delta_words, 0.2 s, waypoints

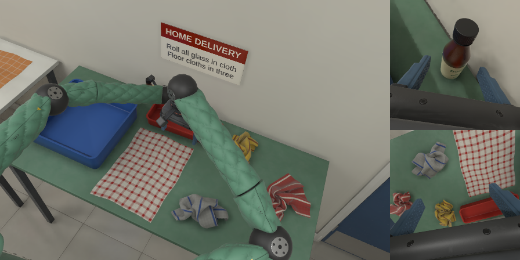R 15 857 672, 0 100 0, -88 0 47, 110. L -133 1189 1205, -36 60 71, 89 0 46, 80. Camera 2140, 6 78 63, 100 -8 0

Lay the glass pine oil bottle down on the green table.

R right 0 tipaway 0 L left 7 down 12 away 12 tipaway 0 close 2
